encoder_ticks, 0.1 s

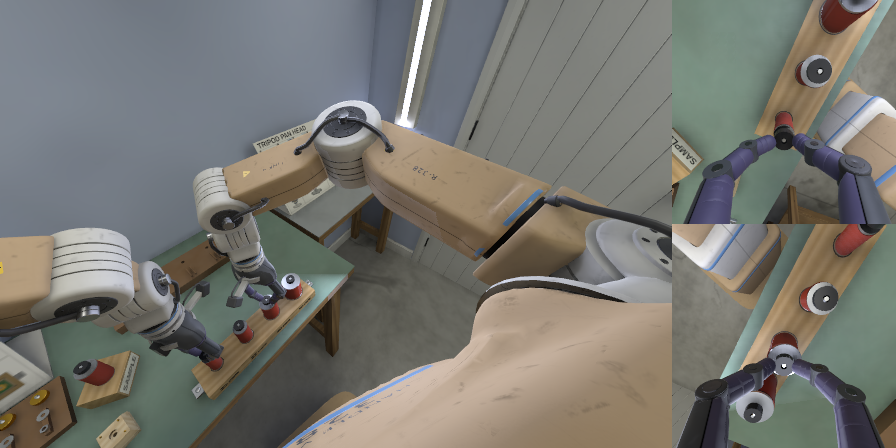R joints 97 -1 -112 78 -70 11 128, 403 -76 106, -1 0 -100, 75 66 -1, 16, tips 0 -17 145, 0 16 146. L joints 109 -4 -128 94 -50 16 -131, 365 76 107, 0 0 -100, -75 -66 0, 17, tips 0 17 146, 0 -16 146. Torso joints 586. Base. Camera 85 -49 610, 58 -44 -69, -60 -80 0
3153,2035,777,2931,1251,2176,3507,16,0,-17,145,0,16,146,3292,2000,596,3119,1478,2233,561,17,0,17,146,0,-16,146,586,0,0,2048

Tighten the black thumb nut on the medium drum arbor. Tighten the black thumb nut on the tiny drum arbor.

3154,2033,773,2929,1254,2179,3485,2,0,-15,145,0,13,145,3289,2001,600,3117,1474,2232,581,2,0,15,145,0,-13,146,586,0,0,2048
